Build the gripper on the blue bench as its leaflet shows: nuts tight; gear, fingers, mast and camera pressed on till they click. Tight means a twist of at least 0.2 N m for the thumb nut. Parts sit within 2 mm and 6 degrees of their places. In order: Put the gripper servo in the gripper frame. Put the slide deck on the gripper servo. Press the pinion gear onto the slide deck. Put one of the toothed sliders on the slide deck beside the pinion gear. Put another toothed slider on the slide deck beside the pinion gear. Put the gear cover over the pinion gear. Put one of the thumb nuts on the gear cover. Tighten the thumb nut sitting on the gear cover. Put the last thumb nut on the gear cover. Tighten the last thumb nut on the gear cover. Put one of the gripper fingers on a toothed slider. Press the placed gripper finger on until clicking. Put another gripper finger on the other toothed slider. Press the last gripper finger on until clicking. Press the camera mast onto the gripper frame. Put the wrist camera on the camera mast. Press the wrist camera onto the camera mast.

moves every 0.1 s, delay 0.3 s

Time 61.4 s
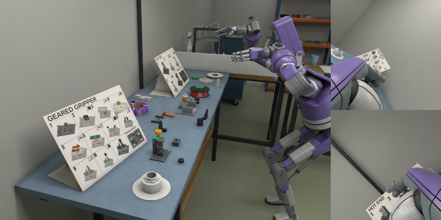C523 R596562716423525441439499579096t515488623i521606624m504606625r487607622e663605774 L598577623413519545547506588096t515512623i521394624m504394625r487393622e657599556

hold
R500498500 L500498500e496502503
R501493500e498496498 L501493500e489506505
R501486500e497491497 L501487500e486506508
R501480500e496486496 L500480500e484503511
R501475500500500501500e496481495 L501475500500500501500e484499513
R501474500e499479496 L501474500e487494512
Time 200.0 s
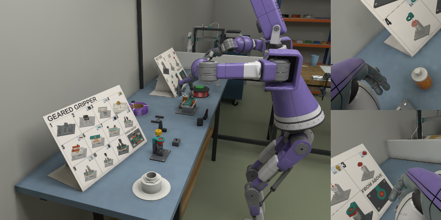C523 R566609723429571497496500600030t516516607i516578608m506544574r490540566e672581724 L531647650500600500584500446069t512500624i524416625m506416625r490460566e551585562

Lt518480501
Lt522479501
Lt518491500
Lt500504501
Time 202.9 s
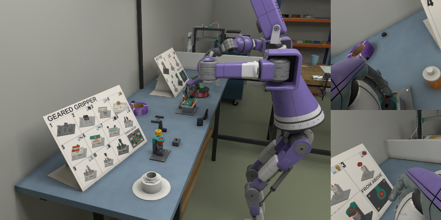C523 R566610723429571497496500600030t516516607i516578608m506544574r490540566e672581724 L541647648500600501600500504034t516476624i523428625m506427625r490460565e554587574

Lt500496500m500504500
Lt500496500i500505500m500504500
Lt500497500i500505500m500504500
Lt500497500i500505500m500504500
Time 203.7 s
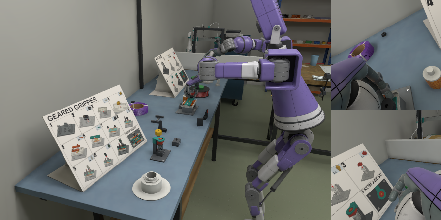C523 R566609723429571497496500600030t516516607i516578608m506544574r490540566e672581724 L541647647500600500600500504020t515471624i524437626m506435625r490460566e554587574

Lt503469487i497517494m499516493r500500497
Lt504466484i497519493m499517492r500500497
Lt504466484i497519492m499518492r500500497
Lr500500497
Lr500500497
Lr500499497
hold
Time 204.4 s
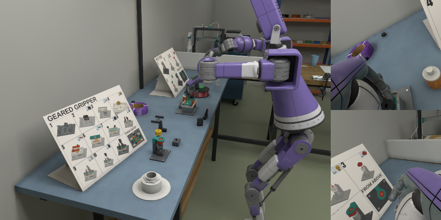C523 R566610723429571497496500600030t516516607i516578608m506544574r490540566e672581724 L541647648500600500600500504015t516468624i523439625m506437625r490460563e554588574

L500500500500502500500t503466484r500499497
L500500500500513500500e497494490
L500500499500524500500
L500500500500530500500r500499499
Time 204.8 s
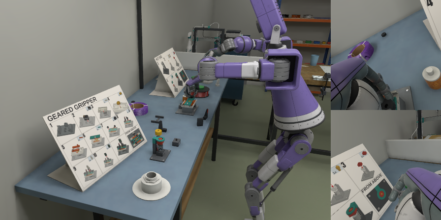C523 R566609723429571497496500600030t516516607i516578608m506544574r490540566e672581724 L541647648500600500600500504015t516468624i523439625m506437625r490459559e554587574

L500500500500532500500
L500499501500532500500t497466483m499514493r500499499e496494474
L501499501500531500500
L501499501500532500500t493466484i499520492m500512494
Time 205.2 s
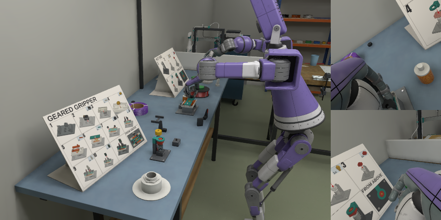C523 R566609723429571497496500600030t516516607i516578608m506544574r490540566e672581724 L541647647500600500597500475014t520468624i522439625m506440624r490458556e552586567

L501499501501532500500e499494480
R500500500 L501499501501533500500t491467484i498521492
L500499501500532499500t489468484i496517493
L500499501500532499500
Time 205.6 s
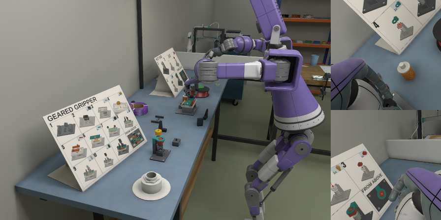C523 R566609723429571497496500600030t516516607i516578608m506544574r490540566e672582724 L541647647500600499579500439013t523467623i522438625m505441624r490457555e551584557

L500499501501530500500
L500499501501520501500t486468484
hold
L501499501500502500500
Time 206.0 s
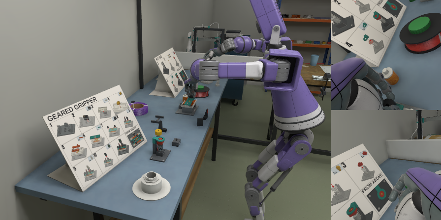C523 R566609723429571497496500600030t516516607i516578608m506544574r490540566e672582724 L541647647500600499543499410010t524466623i525440625m505441624r490457555e551581552

Lt483469484
Lt490474489i497513496m501509496
Lt494492498i499504499m500503499
Lt500501500i500499500m500499500
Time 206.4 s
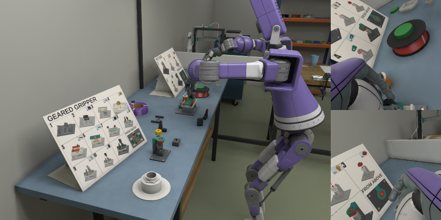C523 R566609723429571497496500600030t516516607i516578608m506544574r490540566e672582724 L541647647500600500522501402010t526466623i525440625m505442624r490457555e551582551

Lt499501500m500498500
Lt499501500i500499500m500497500
Lt498501500i500498500m500497500
Lt497505500i500494500m500494500r500501502
L500500500t492509500i499491500m501489500r500501505
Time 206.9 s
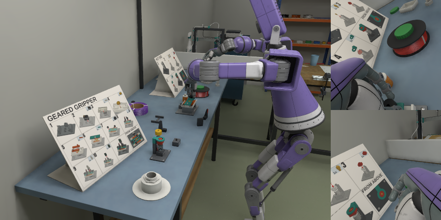C523 R566609723429571497496500600030t516516607i516578608m506544574r490540566e672582724 L541647647500600501522501402013t528468623i525439625m504441624r490457555e551582551

Lt490509501m502491501r500503506
Lt493504501m502496501r500502506
Lt496501501r500501505
Lt498499500r500500504
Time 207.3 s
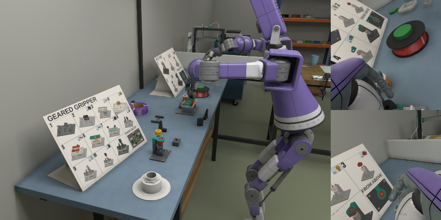C523 R566609723429571497496500600030t516516607i516578608m506544574r490540566e672582724 L541647648500600501521501402022t525472624i525434625m504435624r490458557e551582551

L500500499500497500500
L501501499499483500500e501505500
L501501499499468500500
L500500501500459500500
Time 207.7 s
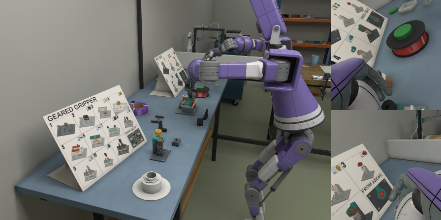C523 R566609723429571497496500600030t516516607i516578608m506544574r490540566e672582724 L541647648500600500521500402034t516478625i524429625m506429625r490460565e551582551

L500500501501456500500
L499499501500454501500
L500500501500456501500e502505533
L500500501500469501500
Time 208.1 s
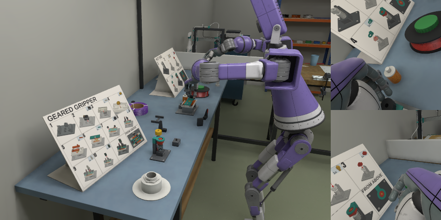C523 R566609723429571497496500600030t516516607i516578608m506544574r490540566e672581724 L541647647500600499551499414033t515477624i524429625m506429625r490460566e551584553

L500500500
L500500499499497500500
L500500499
hold
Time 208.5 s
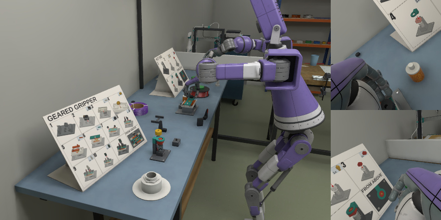C523 R566610723429571497496500600030t516516607i516578608m506544574r490540566e672581724 L541647648500600501593500464033t515477624i524429625m506429625r490460566e552587564

Lt500498500i499502500m500501500
Lt500495500i499505500m500505500
Li500505500
Lt500495500i500505500m500505500
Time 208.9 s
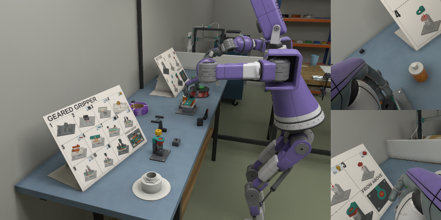C523 R566609723429571497496500600030t516516607i516578608m506544574r490540566e672581724 L541647648500600500594500466033t515477624i524429625m506429625r490460566e552587565

Lt499496500i500505500m500505500
Lt499496500i500505500m500505500
Lt500501500i500505500m500501500
Lt500496499i500502499m500502499
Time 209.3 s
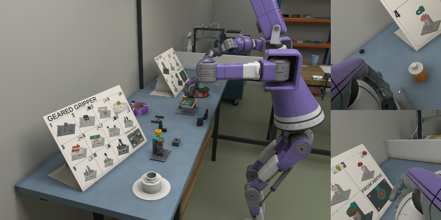C523 R566609723429571497496500600030t516516607i516578608m506544574r490540566e672581724 L541647648500600500594500466023t516472624i524434625m506434625r490460566e552587565

Lt502481494i499508497m499509496r500499498
Lt503471489i498513495m499514494r500500497
Lr500500497
Lr500500497
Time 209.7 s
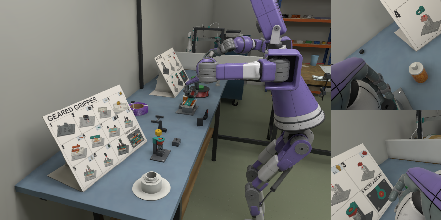C523 R566609723429571497496500600030t516516607i516578608m506544574r490540566e672581724 L541647648500600500594500466018t515471625i524438625m506437625r490460566e552587565

Lr500500497
Lr500500497
Lr500499497
hold
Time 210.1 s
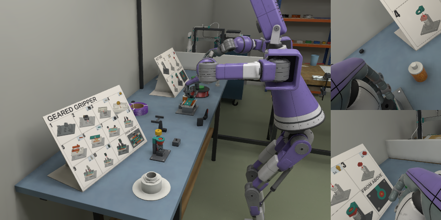C523 R566609723429571497496500600030t516516607i516578608m506544574r490540566e672581724 L541647647500600500594500466015t515469624i524440625m506438625r490460562e552587565

L500500500500506500500r500499498
L500500500500513500500
L500500500500516500500r500499498
L500500501500517500500t501473489i497513495
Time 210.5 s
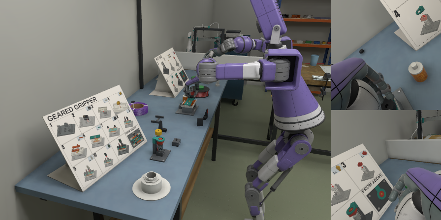C523 R566609723429571497496500600030t516516607i516578608m506544574r490540566e672581724 L541647647500600500594500465015t515469624i524440625m506438625r490459558e552587565

L500500501500517500500t500469487i497515494m500514494r500499499
L500500501500517500500t500466484i497517493m500515492e499496488
L500500501501517500500t499465483i497518493m500516492
L500500501501517500500t498465483
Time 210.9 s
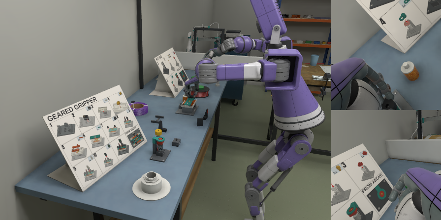C523 R566609723429571497496500600030t516516607i516578608m506544574r490540566e672581724 L541647647500600500583500444015t519469624i524439625m506439625r490458556e551587560

L501499501500517500500t496465483m499514493
L501499501500517499500
L501499501500518499500t493466484
L501500501500518500500e500494495
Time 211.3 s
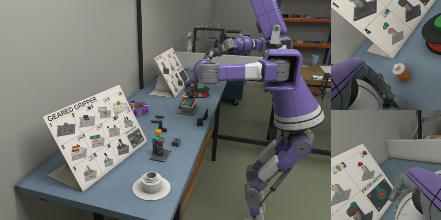C523 R566609723429571497496500600030t516516607i516578608m506544574r490540566e672581724 L541647647499600500567501426013t522468624i524439625m507440624r490457556e551586555

L502500501500518500500t490466484i496519492m500512494
L501499500500518500500t489467484i496518492
L500499500500517500500
L500499500500517500500t487469484i498519492m500513493
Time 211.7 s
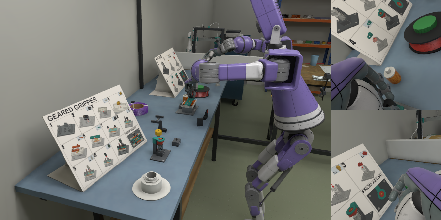C523 R566609723429571497496500600030t516516607i516578608m506544574r490540566e672581724 L541647647500600500546500411011t524466623i524440625m505441624r490457556e551584552

L500499500500512500500t485469484
hold
hold
Lt489473488i498515494m502512495
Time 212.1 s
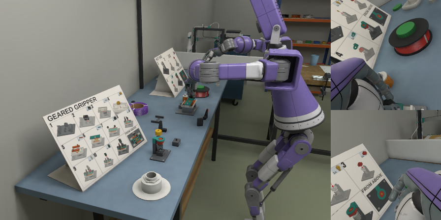C523 R566609723429571497496500600030t516516607i516578608m506544574r490540566e672581724 L541647647500600500524500403009t526464623i523440625m504441624r490457556e551583551

Lt495489497i499506498m501505498
L500500501t499500500i499500500m499500500
Lt498501500i499499500m499498500
Lt498501500i500498500m500497500
Lt498501500i500498500m500497500
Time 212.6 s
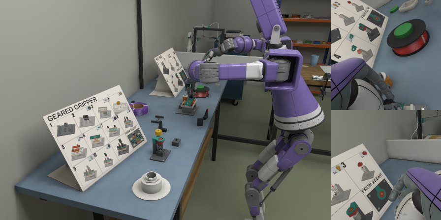C523 R566609723429571497496500600030t516516607i516578608m506544574r490540566e672581724 L541647647500600500522500402009t528464623i525440625m505442624r490457556e551584551

Lt497504500i500496500m500495500
Lt492512501i500491500m501487501r500502505
Lt489514501i500492500m502489501r500501505
Lt488511500m502494501r500501505
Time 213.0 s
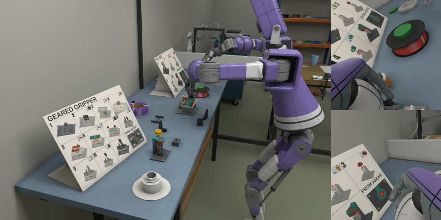C523 R566609723429571497496500600030t516516607i516578608m506544574r490540566e672581724 L541647648500600500521500402014t528467623i524437625m504439624r490457556e551584551

Lt494503500i500498500r500501505
Lt499499500m501500500r500501505
hold
hold
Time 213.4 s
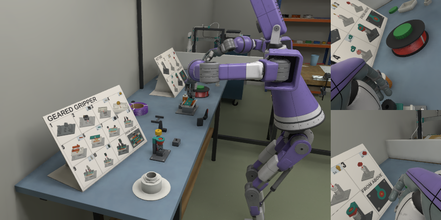C523 R566609723429571497496500600030t516516607i516578608m506544574r490540566e672581724 L541647648500600500521500402038t517480624i524429625m505427625r490459561e551584551

Lt500499500
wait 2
L500497500
L500493500
L500483500
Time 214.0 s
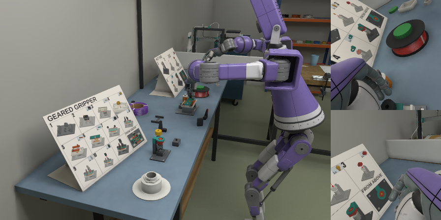C523 R566609723429571497496500600030t516516607i516578608m506544574r490540566e672581724 L541647648500600500521500402036t515479624i524428625m506427625r490460566e551584551

L501475500e500484498
L500475500
L500479500
L500488500
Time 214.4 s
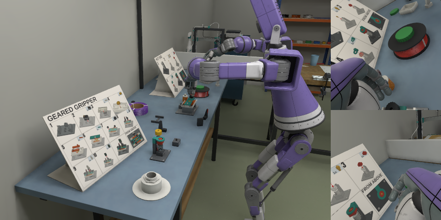C523 R566609723429571497496500600030t516516607i516578608m506544574r490540566e672581724 L541642648500600500521500402036t515479624i524428625m506427625r490460566e551582551

L500495500
hold
hold
L500500500 B501499498
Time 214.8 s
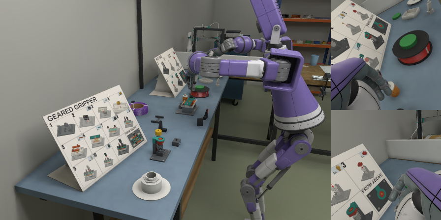C523 R566609723429571497496500600030t516516607i516578608m506544574r490540566e672581724 L541635648500600500521500402036t515479624i524428625m506427625r490460566e551577550

B507495492
B515488481
B523479469
R498503504499500500500 B529473460
B533468454
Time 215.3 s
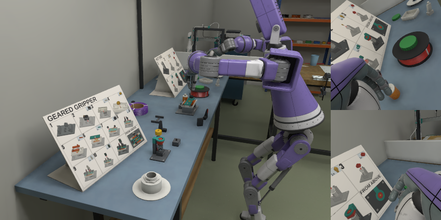C523 R567609726429571499498499600030t516516607i516578608m506544574r490540566e672581725 L541634650500600500520500402036t515479624i524428625m506427625r490460566e550577552

B536465449
B537465449
B537466449
B534468452
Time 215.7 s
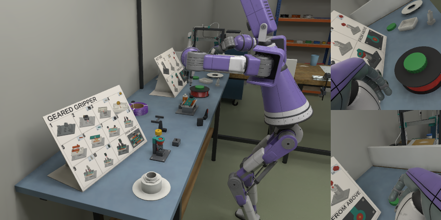C523 R575609752430571507510500599030t516516607i516578608m506544574r490540566e679581736 L540635681500600500507500400036t515479624i524428625m506427625r490460566e538577578

B529473460
B523479468
B515486478
B507494490
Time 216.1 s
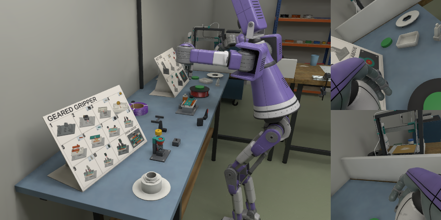C523 R589610781431571517525500597030t516516607i516578608m506544574r490540566e690581750 L544635716500600499493499400036t515479624i524428625m506427625r490460566e527577615

hold
hold
R500499499
hold
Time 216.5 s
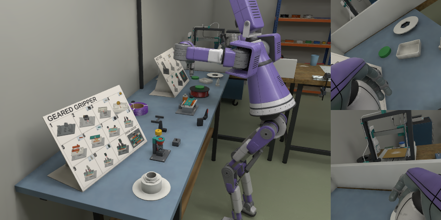C523 R596610791432571521530500595030t516516607i516578608m506544574r490540566e696581756 L547635729500600499487499401036t515479624i524428625m506427625r490460566e524577633

hold
hold
hold
L505500492500497500500
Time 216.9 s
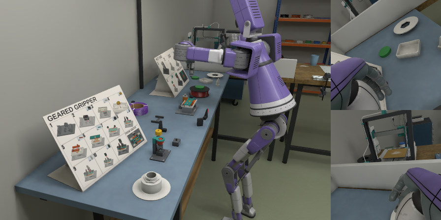C523 R596609790432571521530500595030t516516607i516578608m506544574r490540566e695581755 L547635728500600500487500401036t515479624i524428625m506427625r490460566e524577632

L512500483500494500500
L521500471500490500500
L525500461500486500500
L515499458500484500500
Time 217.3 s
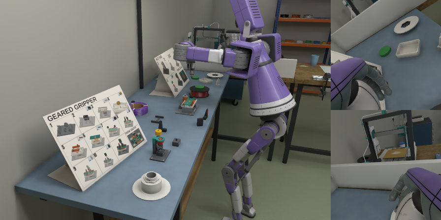C523 R595609791432571521530500595030t516516607i516578608m506544574r490540566e695581756 L548635725500600500490500400036t515479624i524428625m506427625r490460566e523577631

L500500461500482500500
L481500465499481499500e497499467
L465500468499480499500e499498464
L456500469499480500500e500499460
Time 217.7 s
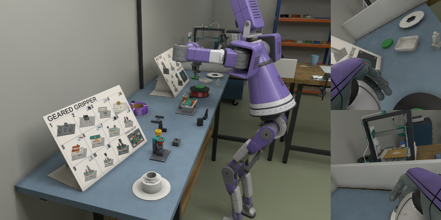C523 R596609790432571521530500596030t516516607i516578608m506544574r490540566e696581756 L556635710499600501511501401036t515479624i524428625m506427625r490460566e521576622

L455501470499480500500e502501462
L455501471500480500500e504502465
L455500472500480500500e505501468
L455500470499480500500
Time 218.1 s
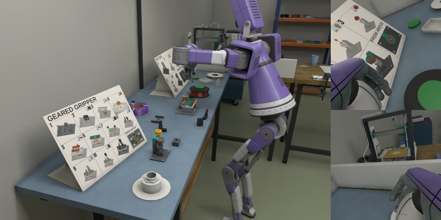C523 R596609791432571521530500596030t516516607i516578608m506544574r490540566e696581756 L543635697500600500536500407036t515479624i524428625m506427625r490460566e521576606

L456500471499481500500
L454500470500480501500
L456500471500480501500
L455500471500480500500e506499484
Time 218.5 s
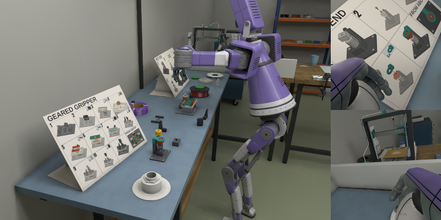C523 R596609791432571521530500595030t516516607i516578608m506544574r490540566e695581756 L522635683501600500565500424036t515479624i524428625m506427625r490460566e523577591

L453501471500480500500e506498486
L452503475499482501500
L449508480499483501500
L447515488500486500500
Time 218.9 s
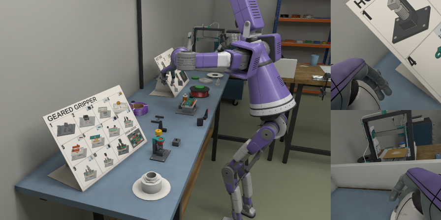C523 R596610790432571521530500595030t516516607i516578608m506544574r490540566e695582756 L502635670501600500584500446036t515479624i524428625m506427625r490460566e526578582

L445517494500489500500
L446520498500491501500
L447521500500492501500e491506528
L447521501500492501500e491507533
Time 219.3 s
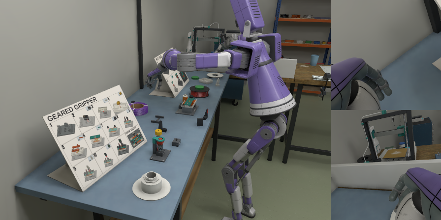C523 R596609790432571521530500595030t516516607i516578608m506544574r490540566e695581756 L480639662501600500595499467036t515479624i524428625m506427625r490460566e526579582

L450518501500493501500e493510534
L460515501500494501500e495510531
L473510501500496502500
L487505502
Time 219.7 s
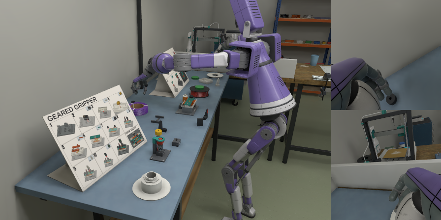C523 R596609790432571521530500595030t516516607i516578608m506544574r490540566e695581756 L457648662501600500598499480036t515479624i524428625m506427625r490460566e522582593

hold
hold
hold
L500507500
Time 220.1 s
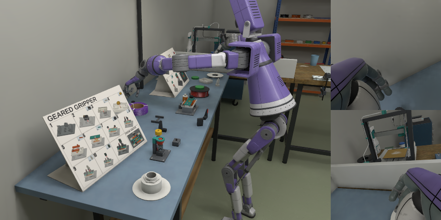C523 R596609790432571521530500595030t516516607i516578608m506544574r490540566e695582756 L447651662500600500599500484036t515479624i524428625m506427625r490460566e521585603

L500514500
L500520500
L500521500
L500519500
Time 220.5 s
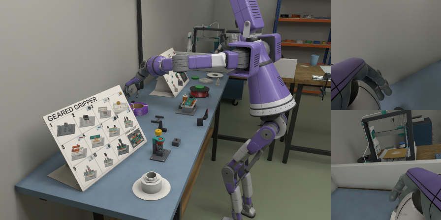C523 R596609790432571521530500595030t516516607i516578608m506544574r490540566e695581756 L447654662500600500599500484036t515479624i524428625m506427625r490460566e521586603

L500511501
hold
L500501500
hold
